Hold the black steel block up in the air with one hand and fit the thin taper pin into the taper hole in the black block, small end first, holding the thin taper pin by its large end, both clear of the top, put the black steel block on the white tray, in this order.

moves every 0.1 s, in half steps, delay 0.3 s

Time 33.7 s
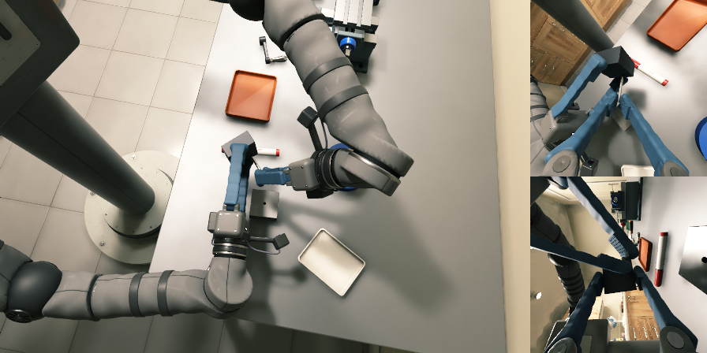C571 R496659317509500600512599499059e407660251 L505663307438577517575551542004e501603366

L493502510
hold
hold
hold
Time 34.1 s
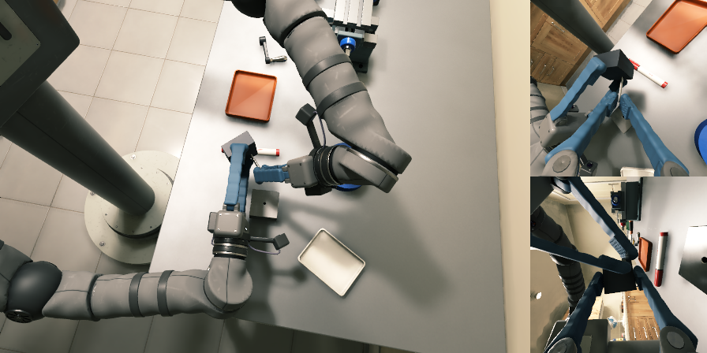C571 R496659318509500600512599499059e407660251 L505663308438577517575551542004e502604369

hold
L497500506
L493500510
L488500517
L486500522
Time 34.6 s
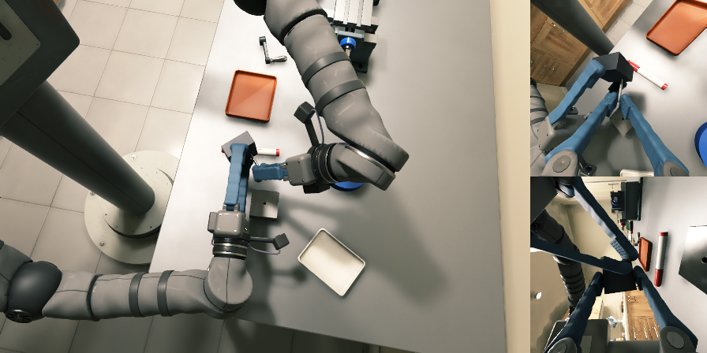C571 R496659317509500600512599499059e407660251 L504663309438577517575551542004e502604370

L483500528
L483502528
R500498500 L487502521
L493500510500500500510
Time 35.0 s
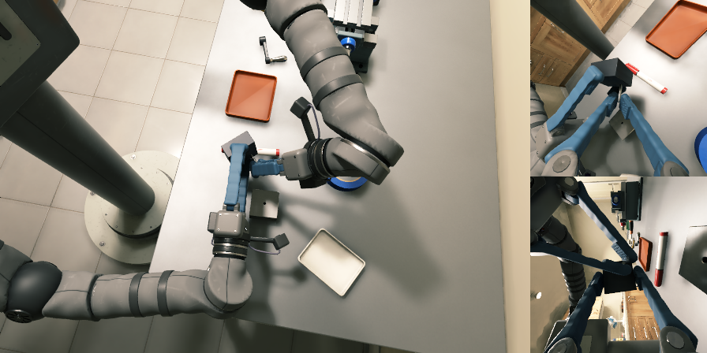C571 R496659318509500600512599499059e407660251 L502663312439577517575550542004e504605375

L499498501
L501498496
hold
L503498497499500501540
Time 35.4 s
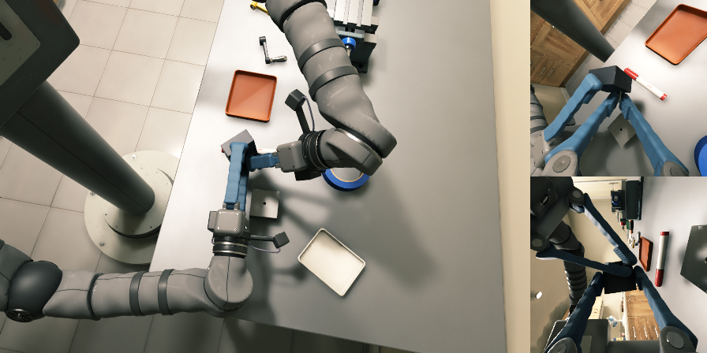C571 R496659318508500600512599499059e407660252 L501664315439577517575551542004e504606379

L514492503492502500540
L528484509480506500540
L549480525459514498500
L562480538438524499500
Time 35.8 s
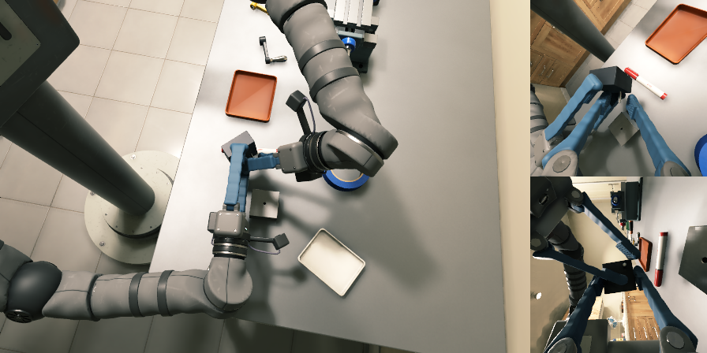C571 R496659317509500600512599499059e407660251 L502663314438577516575551542056e504606378

L569484548422530497500e503520606
L562488546415532499500
L545490537415532499500
L526492527415530499500
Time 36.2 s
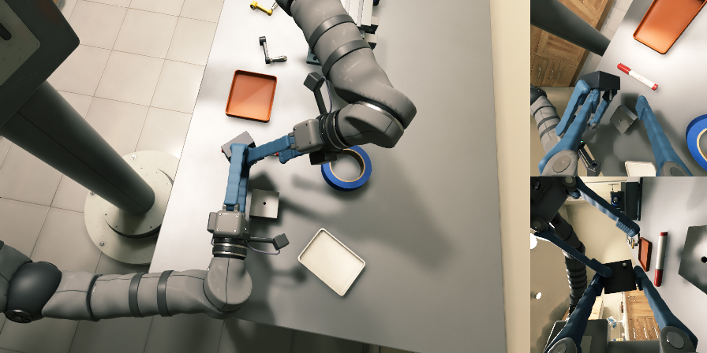C571 R496659318509500600512599499059e407660251 L511660319439579500578560517072e505606389

L512494521415530499500
L503496517415530499500
L498496516415530499500
L494498511415530499500
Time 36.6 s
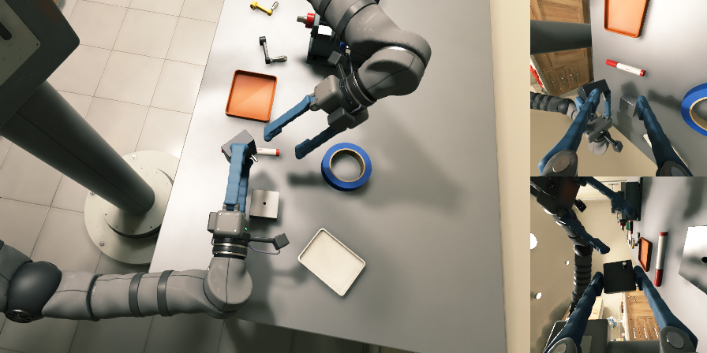C571 R496659317509500600512599499059e407660251 L517659324436572474577558473072e504612405

L491498511414530500500
L486498508414532500500
L476500504415530499500
L465504495418530499500
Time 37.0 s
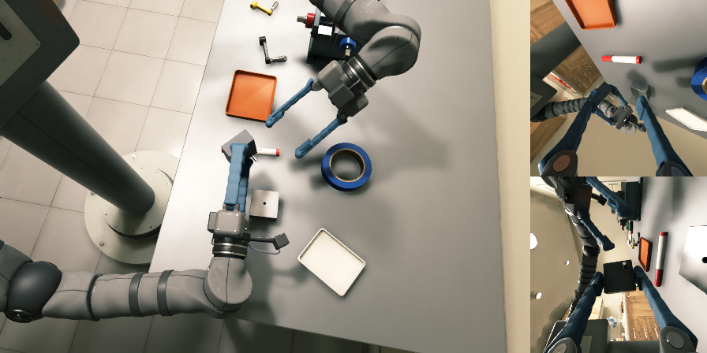C571 R496659318509500600512599499059e407660251 L516658327428551453567532433072e501619413

L448510481435524499500
L438516468452516499500
L434518461475508500500
L438516462
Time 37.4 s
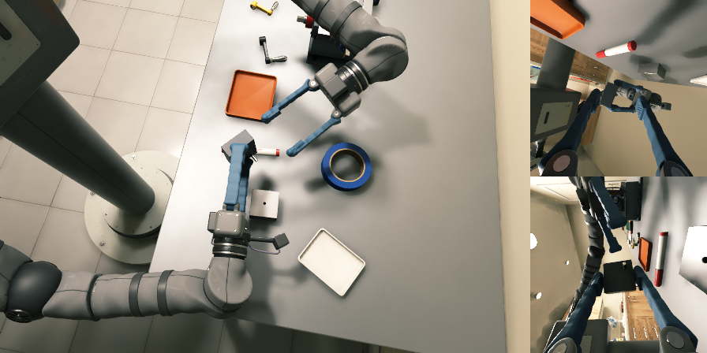C571 R496659318509500600512599499059e407660251 L511659326420530448555501417072e498627412

L452512468
L466508477500500500474
L482506487
hold
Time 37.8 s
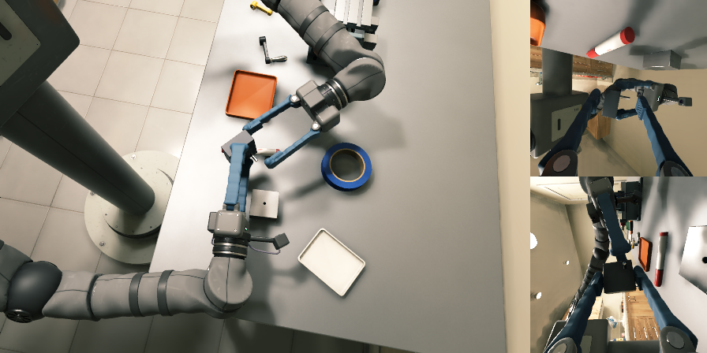C571 R496659318509500600512599499059e407660251 L501662320418524448552492415072e496633413

hold
hold
hold
hold
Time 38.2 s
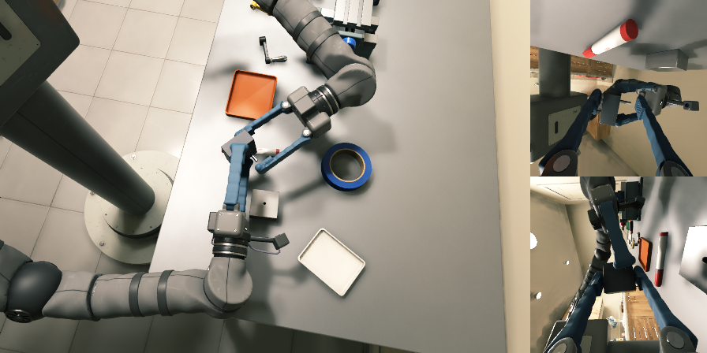C571 R496659317509500600512599499059e407660251 L498662319418524448552492415050e495634413

hold
L501498499500500500506
hold
hold
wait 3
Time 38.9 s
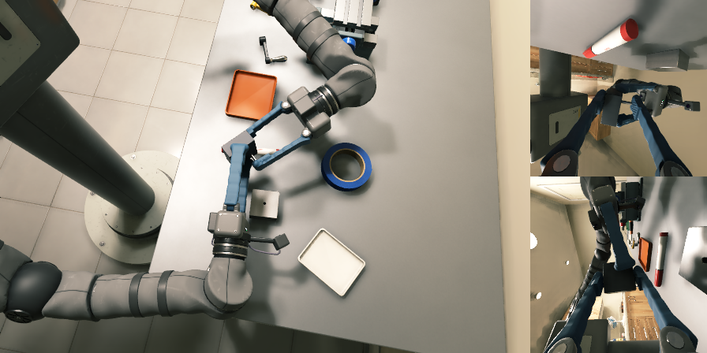C571 R496659317509500600512599499059e407660251 L498662319418524448552492415050e495634413

L501500501500498500518
hold
hold
L500500500
L507498504
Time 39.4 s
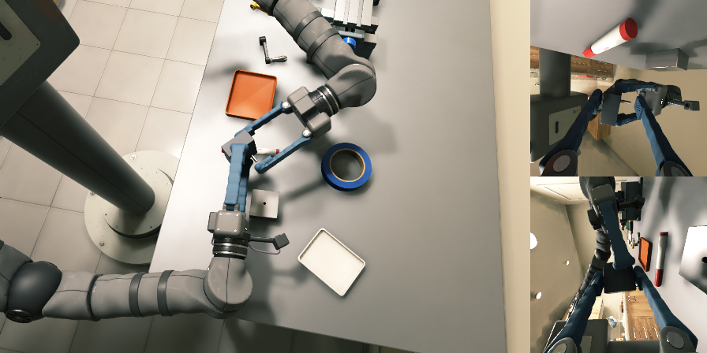C571 R496659318509500600512599499059e407660251 L499662319418524448552492415068e495634413

L520494512
L538488525506498500500
L556484535517494500500
L562484535534488500460
L552488525552480502460
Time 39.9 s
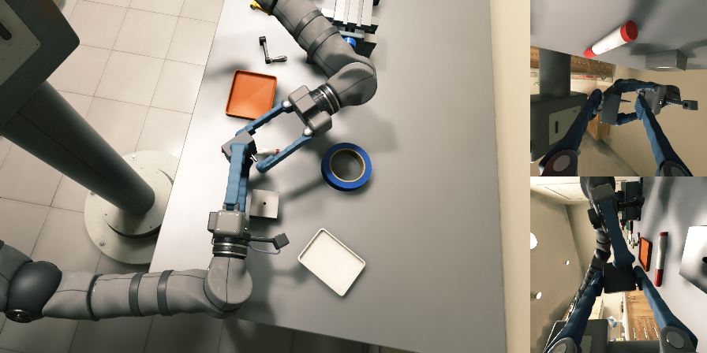C571 R496659318509500600512599499059e407660251 L500662320419524447553492415068e496633413

L537494509568476501460
L523498500576472501460
L516500493579470501472
L511502492579470501500
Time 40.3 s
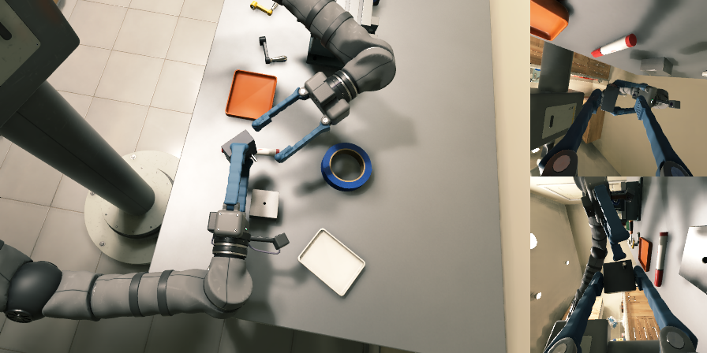C571 R496659318509500600512599499059e407660251 L510660325422535447559509420056e498626414

L509502489579470501500
L506502489579470501500
L502502487582470501500
L499502487582470501500
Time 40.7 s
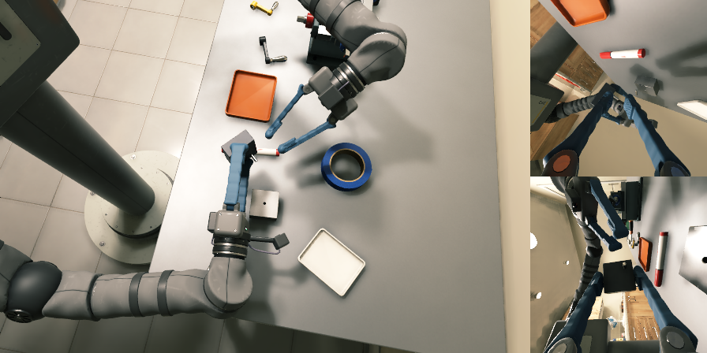C571 R496659318509500600512599499059e407660251 L512660324431557456570541442016e501619413

L493502484582470501500
L486502480579470501500
L476504476579470501500
L462506470579470501500
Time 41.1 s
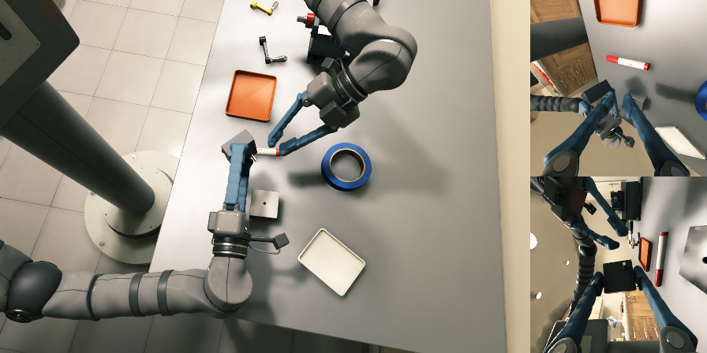C571 R496659318509500600512599499059e407660251 L513660322437573475577560479016e504611403

L455508468576472501500
L451510470568476501500
L456512478551482501500
L469514488e495510460
